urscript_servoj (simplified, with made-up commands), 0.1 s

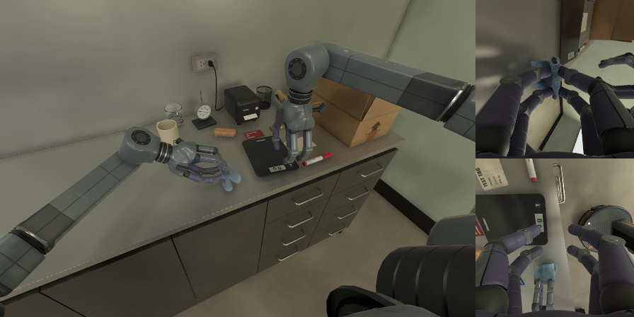R joints 117 88 -114 104 -88 93 29, 511 -433 144, 0 0 -100, -97 22 0, 48, tips 22 -34 175, 22 33 176, -22 34 176, -22 -34 176. L joints 61 15 -74 66 -64 61 -76, 599 -237 76, -22 -81 -55, -15 -53 84, 5, tips 22 12 177, 22 -12 175, -22 -9 175, -22 14 177. Torso joints 616. Camera 123 -41 594, 65 -35 -67, -48 -88 0
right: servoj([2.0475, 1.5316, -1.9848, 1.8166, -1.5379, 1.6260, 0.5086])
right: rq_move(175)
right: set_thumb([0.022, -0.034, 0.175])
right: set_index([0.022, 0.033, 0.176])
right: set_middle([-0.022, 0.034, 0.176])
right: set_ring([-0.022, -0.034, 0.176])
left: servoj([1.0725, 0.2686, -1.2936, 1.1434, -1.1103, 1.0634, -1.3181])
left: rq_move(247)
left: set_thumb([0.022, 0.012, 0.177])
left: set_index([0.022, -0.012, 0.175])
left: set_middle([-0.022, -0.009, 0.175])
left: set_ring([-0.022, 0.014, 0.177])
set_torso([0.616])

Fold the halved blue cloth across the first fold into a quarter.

right: set_middle([-0.022, 0.035, 0.176])
left: servoj([1.0132, 0.2801, -1.2666, 1.1276, -1.0768, 1.0586, -1.4021])
left: rq_move(255)
left: set_thumb([0.022, -0.003, 0.170])
left: set_index([0.022, 0.004, 0.168])
left: set_middle([-0.022, 0.008, 0.168])
left: set_ring([-0.022, -0.006, 0.167])
